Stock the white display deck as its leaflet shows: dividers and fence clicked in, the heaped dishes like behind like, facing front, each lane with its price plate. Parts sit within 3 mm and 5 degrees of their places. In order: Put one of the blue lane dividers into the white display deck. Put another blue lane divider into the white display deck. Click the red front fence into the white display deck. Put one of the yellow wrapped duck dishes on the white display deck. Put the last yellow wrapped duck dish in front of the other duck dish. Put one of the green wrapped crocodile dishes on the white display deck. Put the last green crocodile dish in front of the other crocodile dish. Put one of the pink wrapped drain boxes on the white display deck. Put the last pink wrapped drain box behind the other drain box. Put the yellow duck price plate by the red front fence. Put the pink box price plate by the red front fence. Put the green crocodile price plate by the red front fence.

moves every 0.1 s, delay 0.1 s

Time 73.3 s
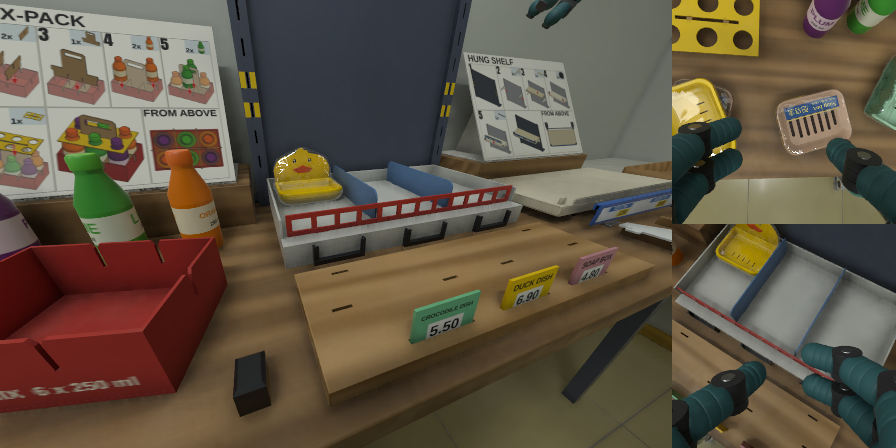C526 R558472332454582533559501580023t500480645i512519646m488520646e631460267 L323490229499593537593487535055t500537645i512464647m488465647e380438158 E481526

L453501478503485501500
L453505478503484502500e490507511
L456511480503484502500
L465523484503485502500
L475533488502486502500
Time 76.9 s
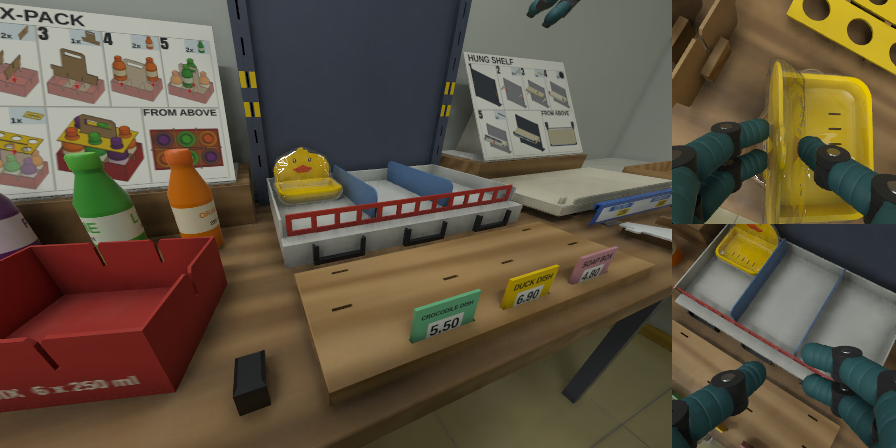C526 R558472332454582533559501580023t500480645i512519646m488520646e631460267 L295524216481590539574486566016t500517647i512484648m488483648e372445170 E481526

Lt500495498i500504498m500505498
Lt500491496i500506497m500508497
Lt500486495i500507497m500510497
Lt500487495
L500499500i500508497
L500494500m500510496
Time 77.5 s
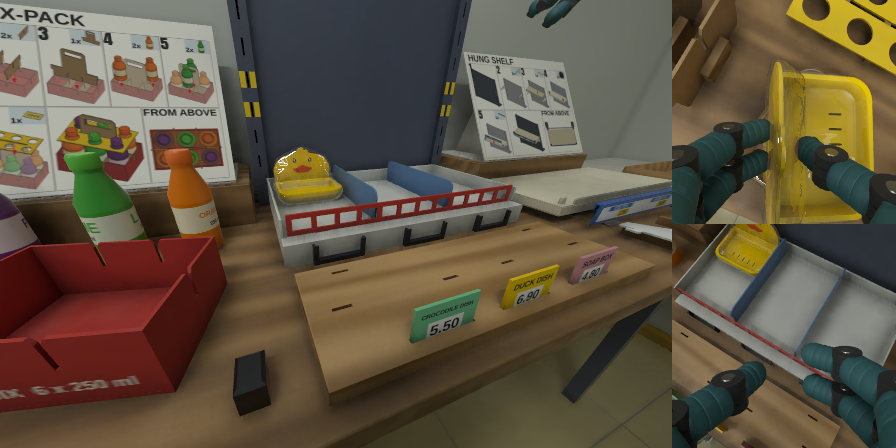C526 R558472332454582533559501580023t500480645i512519646m488520646e631460267 L295524216481590539574486566014t500516646i512485647m488484647e372445170 E481526

L500488499
L500483499
L500479500
L500480500e503500493
L500484500
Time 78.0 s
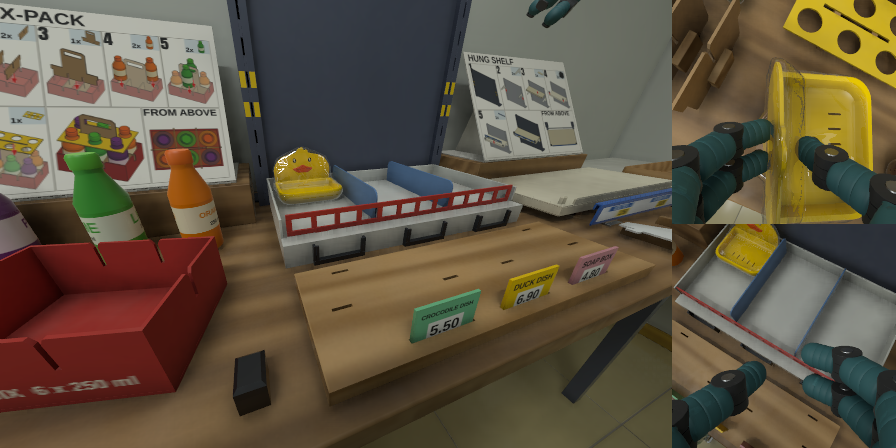C526 R558472332454582533559501580023t500480645i512519646m488520646e631460267 L295515216481590539574486566014t500516646i512485647m488484647e373444167 E481526

L500491500
hold
hold
hold
L500486500
L500470500
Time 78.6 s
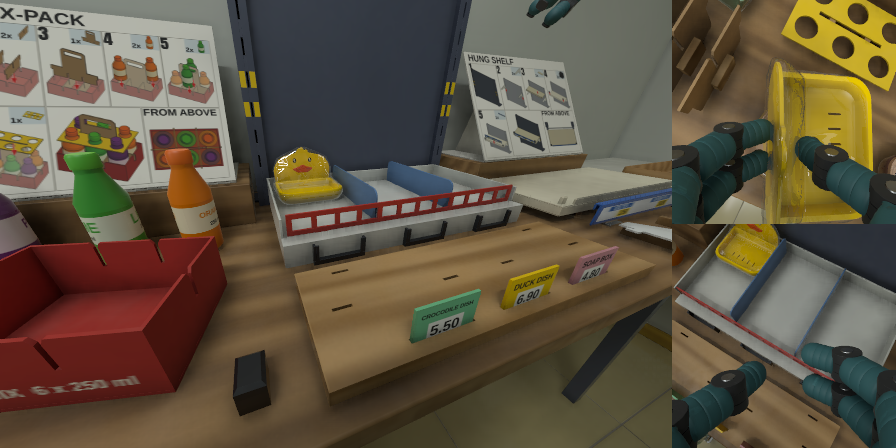C526 R558472332454582533559501580023t500480645i512519646m488520646e631460267 L295511216481590539574486566014t500516646i512485647m488484647e374443166 E481526

L501459500
L503456502500502500500
L515464510500505500500
L529477520500508499500
L539489527500511500500
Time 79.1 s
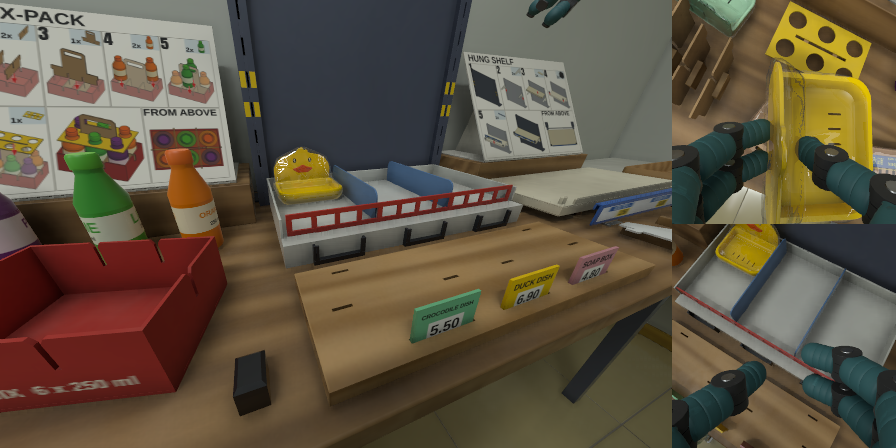C526 R558472332454582533559501580023t500480645i512519646m488520646e631460267 L302492221484590540578486561014t500516646i512485647m488484647e377439162 E481526

L543496530500512500500e508499487
L544499530501513500500
L544500530501513499500
L545500530500513499500
L545500531500513500500
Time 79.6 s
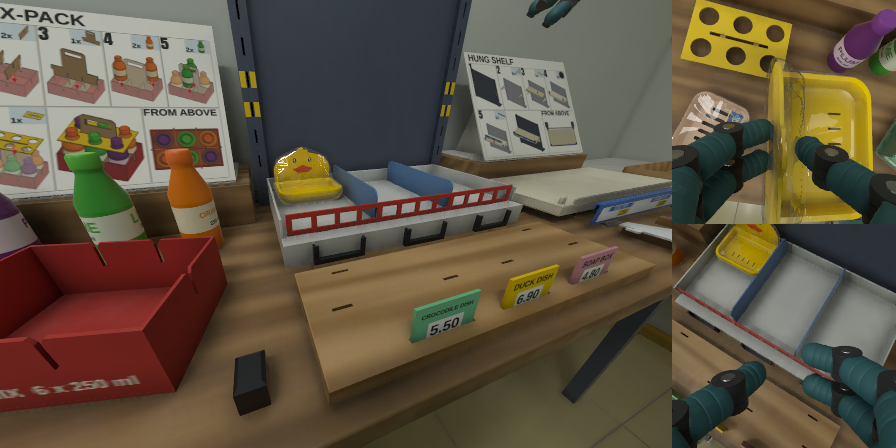C526 R558472332454582533559501580023t500480645i512519646m488520646e631460267 L326491237494590543590486541014t500516646i512485647m488484647e380438157 E481526

L544500531500513500500
L544500531500513499500e496503504
L544500531501513499500
L544500530501513499500
L544500530500513499500
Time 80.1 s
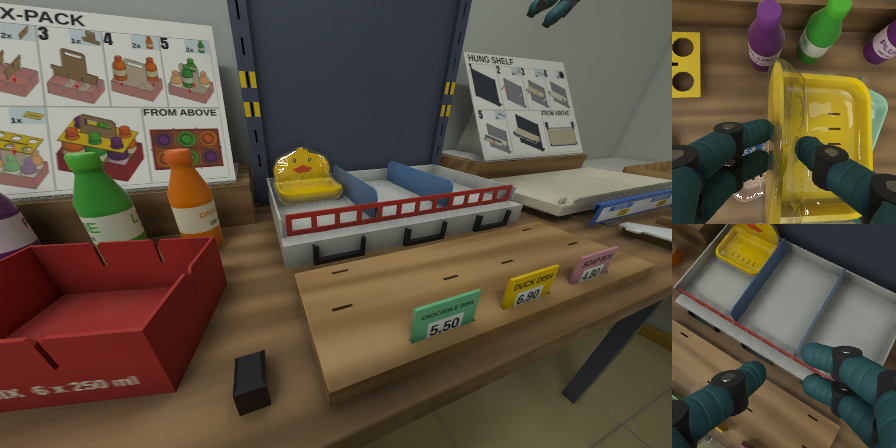C526 R558472332454582533559501580023t500480645i512519646m488520646e631460267 L350491254504590544597486518014t500516646i512485647m488484647e379438160 E481526

L544500531500513499500
L544500531500513500500
L544499531501513500500
L544499531501513499500
L544500531500512499500
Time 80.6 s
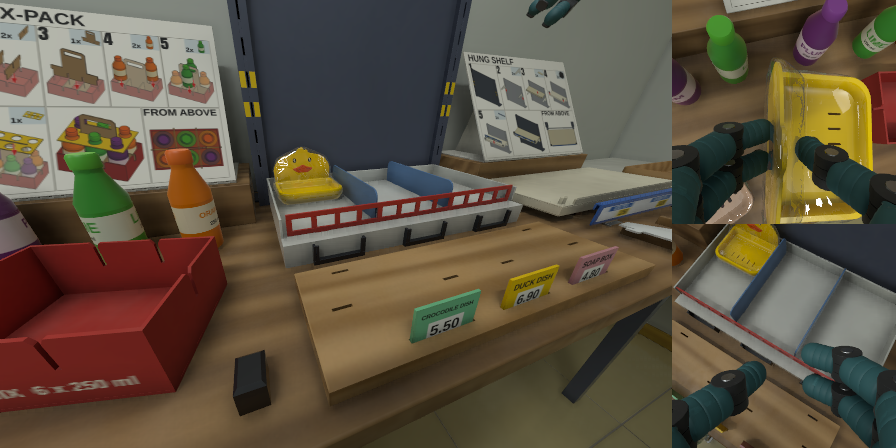C526 R558472332454582533559501580023t500480645i512519646m488520646e631460267 L374491271515590541599486494014t500516646i512485647m488484647e372440172 E481526

L544500530500512500500
L544500530500513500500
L544500531501513500500
L545500531501513499500e493506544
L544499531500513499500
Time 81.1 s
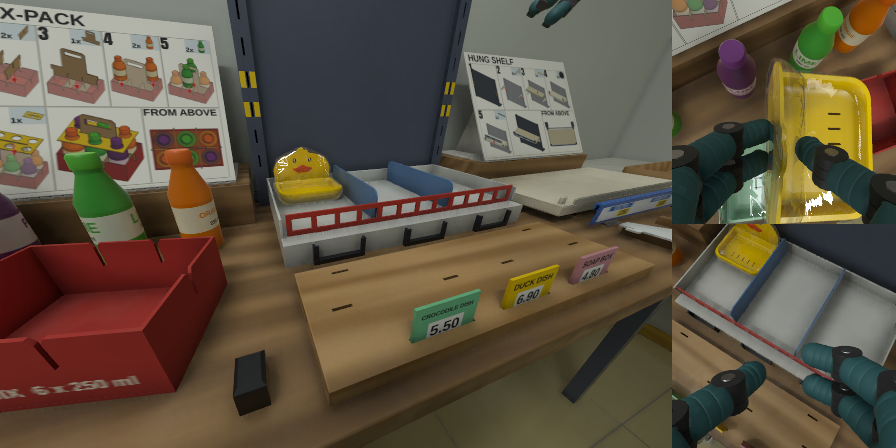C526 R558472332454582533559501580023t500480645i512519646m488520646e631460267 L399491287525590537595486471014t500516646i512485647m488484647e367444193 E481526

L544499531500512500500
L544500531500512500500
L544499531501513500500
L544500531501513499500
L545500531501512499500e515502550
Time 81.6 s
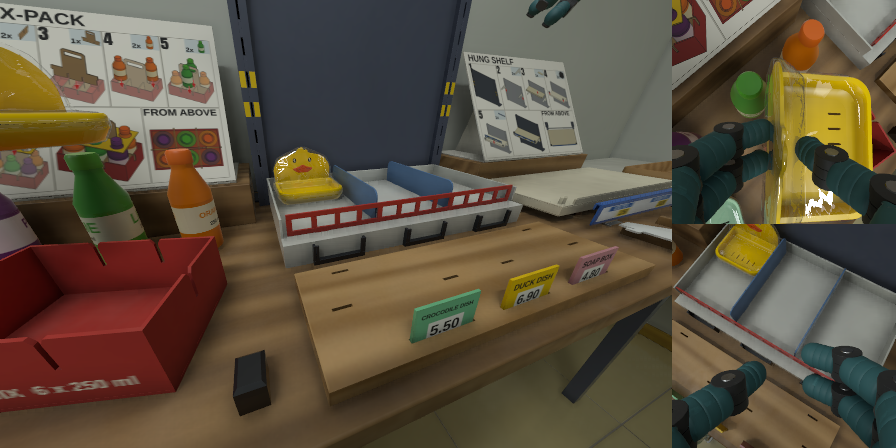C526 R558472332454582533559501580023t500480645i512519646m488520646e631460267 L423491304533590530585486449014t500516646i512485647m488484647e369447221 E481526

L545500531500512500500
L544499531500513500500
L544501530500513500500
L544499531501512499500
L545499531501512500500
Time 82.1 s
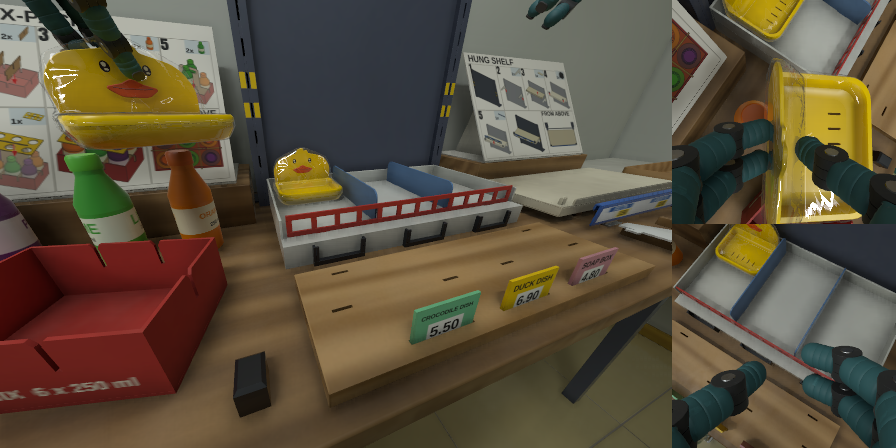C526 R558472332454583533559501580023t500480645i512519646m488520646e631460266 L448491321540590521570485431014t500516646i512485647m488484647e382450248 E481526

L545500531501512500500e538501541
L544500531501513500500m500509497e542500538
L544500531501513500500
L544501531501513500500
L543505530500513500500
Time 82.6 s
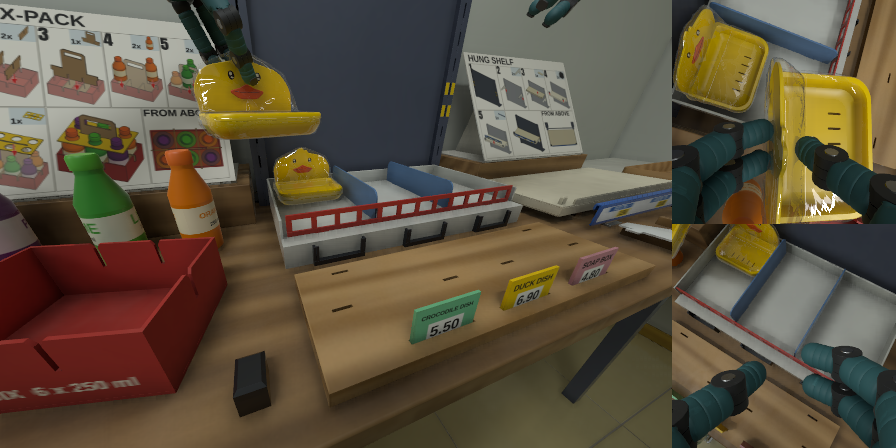C526 R558472332454582533559501580023t500480645i512519646m488520646e631460267 L472492337543589511551485415014t500516646i512485647m488484647e407451269 E481526

L538511526500513500500
L530520521501512500500
L520527515501510499500
L512529509500507499500
L506528505500504500500
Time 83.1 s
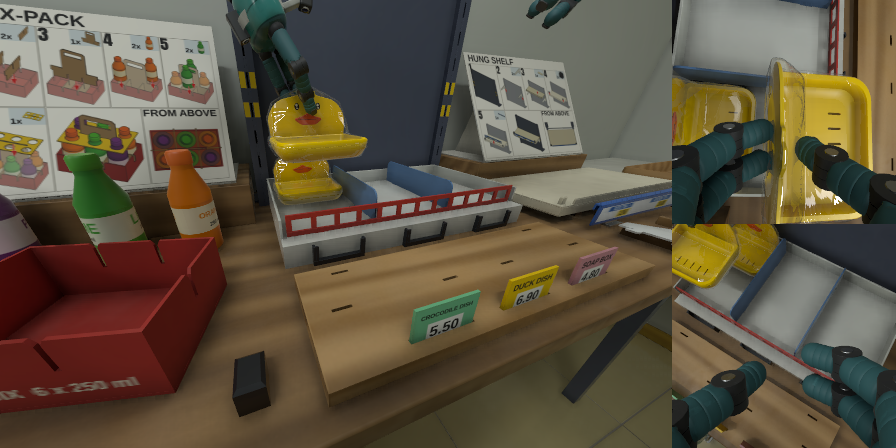C526 R558472332454582533559501580023t500480645i512519646m488520646e631460267 L487503347546589501532484407014t500516646i512485647m488484647e431458278 E481526

L502524503501502501500
L500514501
hold
hold
L500500500
